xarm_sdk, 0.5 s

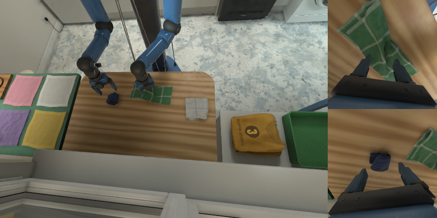R 446 -201 240, 16 6 -99, -35 94 0, 88. L 414 45 190, 4 2 -100, -59 81 -1, 63. Base. Camera 812 276 1028, -31 -14 -94, -8 99 -12
right.set_servo_cartesian([446.1, -200.6, 240.2, -179.9, 9.9, -159.7])
right.set_gripper_position(792)
left.set_servo_cartesian([413.6, 45.2, 190.3, -179.7, 2.9, -144.2])
left.set_gripper_position(570)
base.move(0.0, 0.0, 0.0)

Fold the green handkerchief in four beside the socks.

right.set_servo_cartesian([446.2, -200.5, 240.2, -179.9, 9.9, -159.7])
left.set_servo_cartesian([411.3, 40.1, 179.4, -179.9, 1.9, -126.3])
left.set_gripper_position(597)
base.move(0.1, 0.2, 0.0)
